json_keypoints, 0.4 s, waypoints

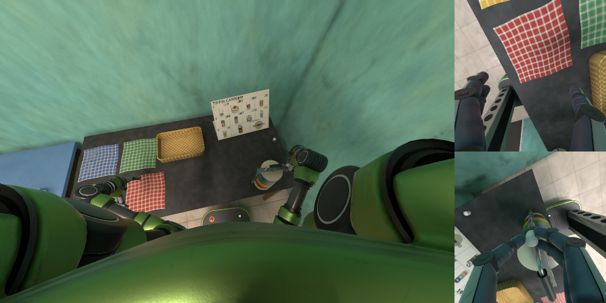R 336 -350 292, 0 0 -100, -98 20 0, 14, tips 0 -16 145, 12 15 146, -12 15 146. L 298 471 229, 0 0 -100, 94 -35 0, 126, tips 0 75 145, 12 -74 147, -12 -74 147. Base. Camera 93 -6 1027, 43 -5 -90, -11 -99 0
{"right": {"points": [336.2, -349.6, 411.9, 352.8, -353.5, 291.9, 319.6, -346.6, 291.9], "thumb": [0.0, -16.1, 145.0], "index": [11.5, 14.5, 146.0], "middle": [-11.5, 15.4, 146.3]}, "left": {"points": [297.7, 471.6, 348.8, 366.4, 446.2, 229.0, 229.3, 496.7, 228.7], "thumb": [0.0, 75.2, 145.4], "index": [11.5, -74.1, 146.5], "middle": [-11.5, -74.1, 146.5]}, "base": [0.0, 0.0, 0.000]}

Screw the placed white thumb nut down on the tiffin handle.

{"right": {"points": [336.2, -349.2, 411.4, 353.8, -351.9, 291.4, 318.5, -347.6, 291.4], "thumb": [0.0, -15.9, 144.8], "index": [11.5, 15.6, 146.1], "middle": [-11.5, 16.7, 146.3]}, "left": {"points": [297.7, 471.4, 349.0, 366.3, 446.1, 229.0, 229.2, 496.6, 228.9]}, "base": [0.0, 0.1, 0.000]}
